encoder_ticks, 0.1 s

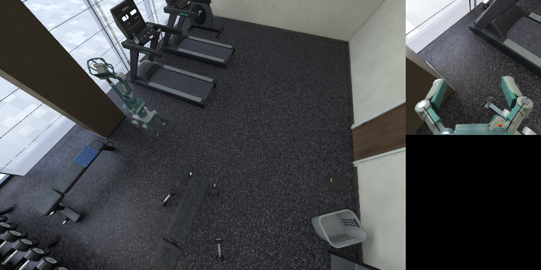R joints -8 -21 127 -58 53 -96, 388 -84 1181, 55 -61 -58, -74 -68 1, 70. Base. Camera -1703 963 2624, 19 -41 -89, -92 -39 -2
1954,1809,3497,1388,2652,953,70,0,0,2048

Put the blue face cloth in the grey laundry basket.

1953,1809,3497,1388,2653,953,70,-30,59,2050
